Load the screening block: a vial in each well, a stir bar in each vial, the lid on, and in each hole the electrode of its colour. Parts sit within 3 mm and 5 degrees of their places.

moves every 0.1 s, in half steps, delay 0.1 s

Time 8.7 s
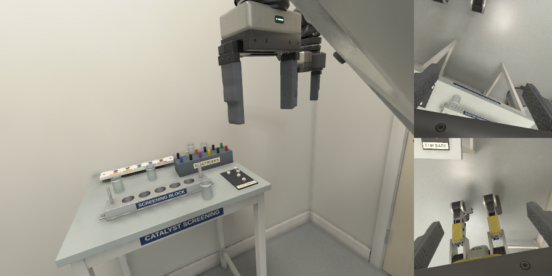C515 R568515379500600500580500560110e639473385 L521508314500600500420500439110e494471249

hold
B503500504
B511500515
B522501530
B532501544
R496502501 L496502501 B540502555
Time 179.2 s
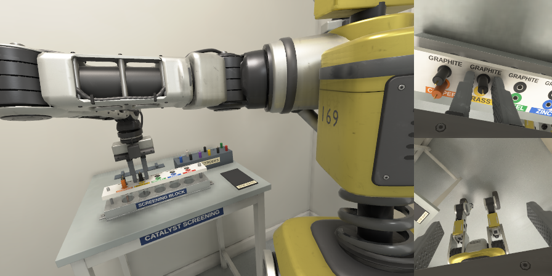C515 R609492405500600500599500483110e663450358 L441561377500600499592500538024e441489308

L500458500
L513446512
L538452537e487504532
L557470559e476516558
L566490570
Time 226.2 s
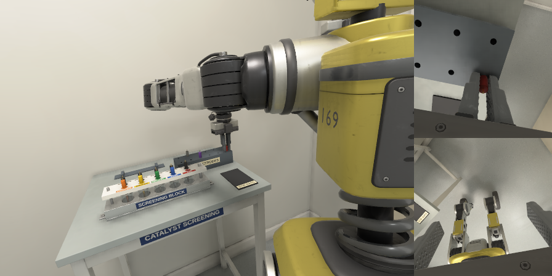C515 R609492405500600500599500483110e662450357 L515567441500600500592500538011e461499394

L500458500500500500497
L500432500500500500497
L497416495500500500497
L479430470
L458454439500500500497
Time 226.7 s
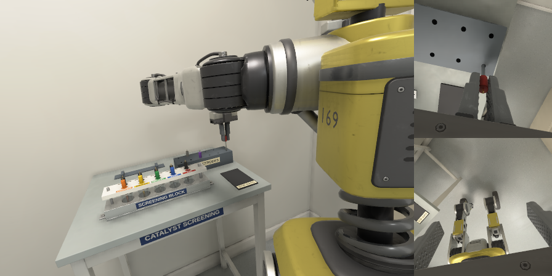C515 R609492405500600500599500483110e662450357 L514553441500600500592500538011e460495393

L446472423500500500497
L445482421
L445486419
L443486418
L443486418
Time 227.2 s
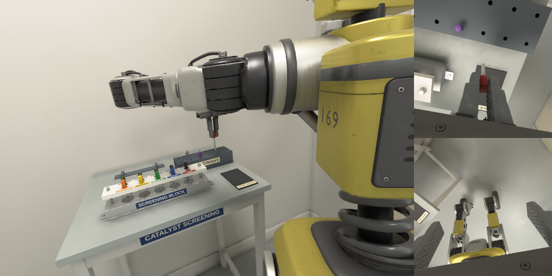C515 R609492405500600500599500483110e662450357 L500545421500600501592500538011e445494374

L443488418
L445488419
L445486419
Re500500500 L445488421e488522391
L449494428e497528396
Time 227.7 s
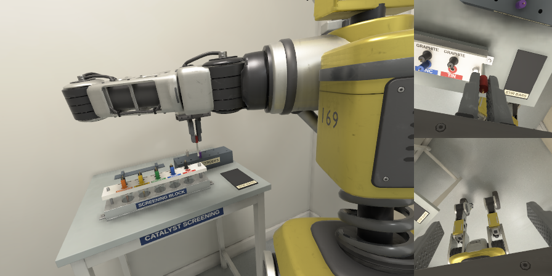C515 R609492405500600500599500483110e662450357 L485541398500600501592500539011e435496346

L467510454
L485522479
L495516495
L500506500
hold
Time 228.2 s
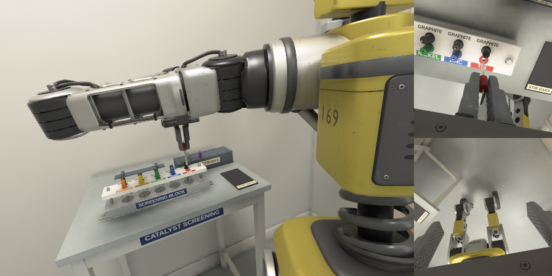C515 R609493405500600500599500483110e662449357 L477543387500600500592500538011e435500330

L500500500
L500502500
L500510500
L499520502
L499522502
L500520500
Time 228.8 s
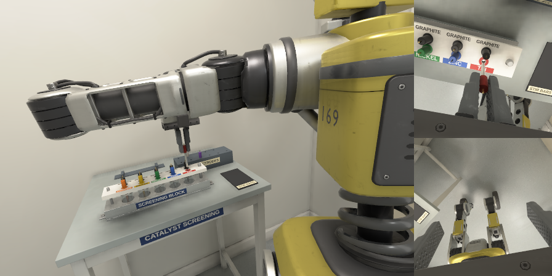C515 R609492405500600500599500483110e662449357 L477545387500600500592500538011e435500329

L500518500
L500516500
L500510500
hold
hold
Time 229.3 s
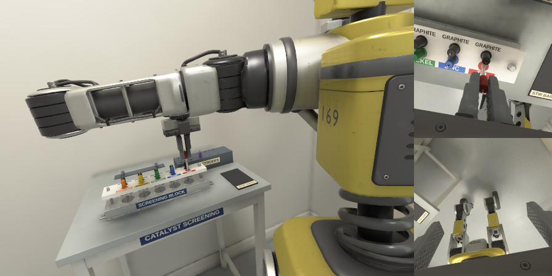C515 R609492405500600500599500483110e662449357 L477550387500600500592500538011e435499329

L500514500
L502530501
L502540501
L500542500
L500534500
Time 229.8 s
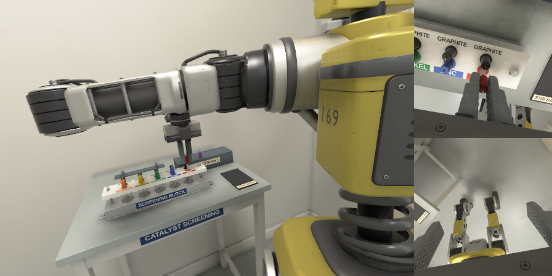C515 R609492405500600500599500483110e662449357 L477556388500600500592500538011e435499329

L500524500
L500512500
hold
hold
L500504500500500500513
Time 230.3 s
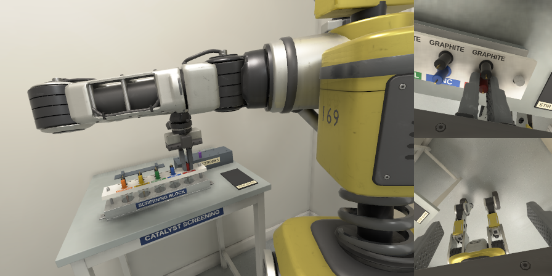C515 R609492405500600500599500483110e662449357 L477561388500600500592500538011e435498329

hold
hold
hold
L500494500
L500476500e501510496
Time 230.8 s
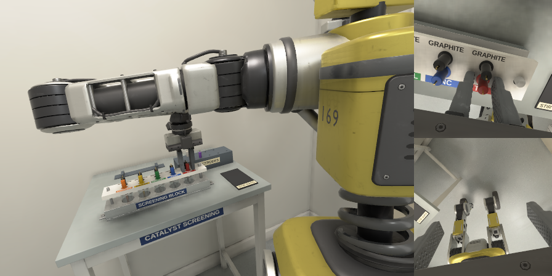C515 R609492405500600500599500483110e662449357 L477561388500600500592500538024e435498329

L498454499
L494430498
L488416499
L472418497
L455426492
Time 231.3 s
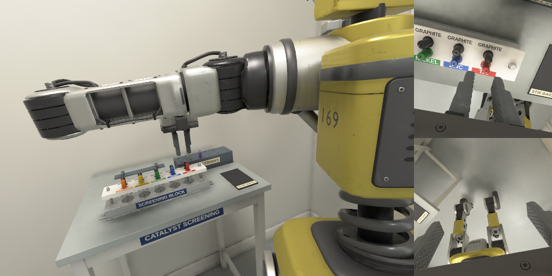C515 R609492405500600500599500483110e662450357 L475544387500600501592500538024e435500328

L437442487498500499500e505492466
L427456486e507474458
L437470489e506472464
Re498500499 L456480494e507476475
L478490498
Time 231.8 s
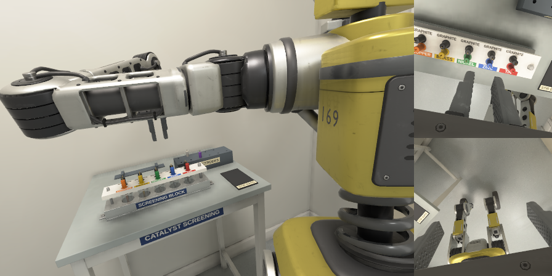C515 R609493405500600500599500483110e662449357 L459531384500600500592500538024e437496319

hold
L498500499
hold
hold
hold
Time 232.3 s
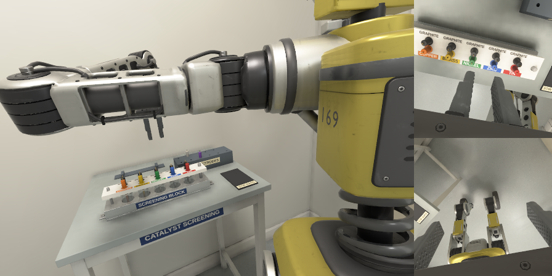C515 R609492405500600500599500483110e662449357 L457530384500600500592500538024e437495318

hold
hold
hold
hold
hold
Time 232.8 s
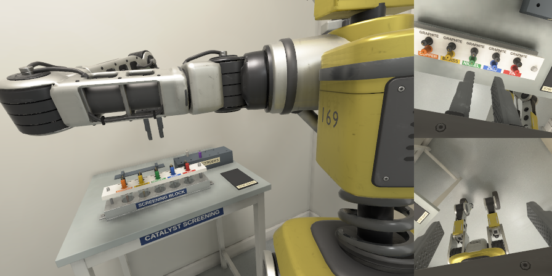C515 R609492405500600500599500483110e662449357 L457530384500600500592500538024e437495318

done
